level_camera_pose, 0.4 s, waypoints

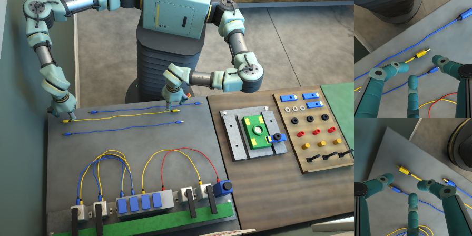R -333 1058 492, -4 100 -1, 98 4 20, 39, tips 0 -47 147, 15 9 147, -15 9 147. L 114 1058 574, 5 100 0, 99 -5 16, 38, tips 0 47 147, 15 -9 147, -14 -8 147. Base. Camera 1134, 12 90 43, 99 -13 0
R417765373496600499598504520039t500500500i500500500m500500500 L529764394505600500599495516038t500500500i500500500m500500500 B500500500

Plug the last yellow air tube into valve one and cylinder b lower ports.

R417765373496600499598504518039m500501500 L529765394503600500598497518039t500499500
